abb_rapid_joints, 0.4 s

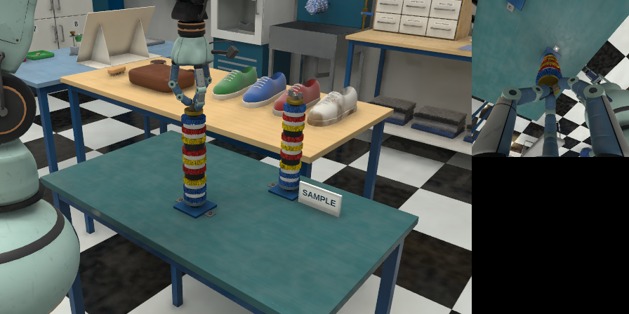R joints 8 6 114 1 51 168, 395 -60 283, 1 -1 -100, -100 -6 -1, 15, tips 0 -9 142, 23 10 147, -11 7 144. Torso joints 279. Base. Camera -340 -803 612, 70 58 -41, 65 -76 2
MoveAbsJ [8.4,6.5,114.1,1.0,51.3,167.7], vmax, fine, tool0;
g_MoveTo 15.3;
Set_thumb [0.0,-9.4,142.1];
Set_index [22.9,9.8,147.1];
Set_middle [-10.7,6.5,143.6];
Set_torso [278.9];
Set_base [0.0,0.0,0.0];

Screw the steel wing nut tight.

MoveAbsJ [8.1,6.6,114.2,0.8,51.1,139.6], vmax, fine, tool0;
g_MoveTo 41.3;
Set_thumb [0.0,-26.8,145.9];
Set_index [29.3,15.6,146.4];
Set_middle [-25.1,13.8,146.0];
Set_base [0.0,0.1,0.0];
